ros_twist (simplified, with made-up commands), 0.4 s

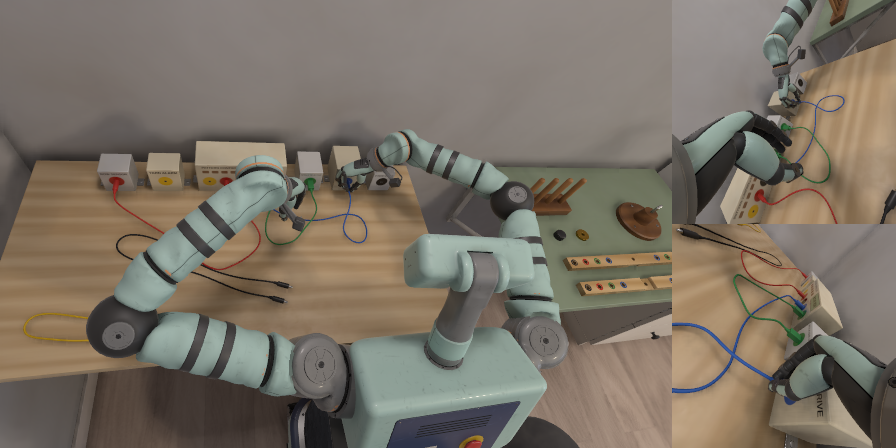R 643 50 849, -1 0 -100, 23 97 0, 3, tips 13 30 105, 15 41 104, 4 51 105. L 462 243 1002, 1 0 -100, -81 58 -1, 26, tips 13 -20 104, 18 -59 105, 3 -59 105. Base. Camera 2 339 1653, 53 -24 -81, -15 -97 19

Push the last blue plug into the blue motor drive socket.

right_twist: {linear: {x: 0.006, y: 0.000, z: -0.002}, angular: {x: 0.00, y: 0.00, z: 0.00}}
right_gripper: {position: 0.000}
right_thumb: {thumb_x: -0.001, thumb_y: -0.013, thumb_z: 0.007}
right_index: {index_x: 0.001, index_y: 0.010, index_z: 0.004}
right_middle: {middle_x: 0.000, middle_y: 0.003, middle_z: 0.003}
left_twist: {linear: {x: 0.001, y: 0.000, z: -0.001}, angular: {x: 0.00, y: 0.00, z: 0.00}}
left_gripper: {position: 0.027}
left_thumb: {thumb_x: 0.000, thumb_y: 0.000, thumb_z: 0.000}
left_index: {index_x: 0.000, index_y: 0.000, index_z: 0.000}
left_middle: {middle_x: 0.000, middle_y: 0.000, middle_z: 0.000}
cmd_vel: {linear: {x: -0.001, y: 0.000}, angular: {z: 0.000}}
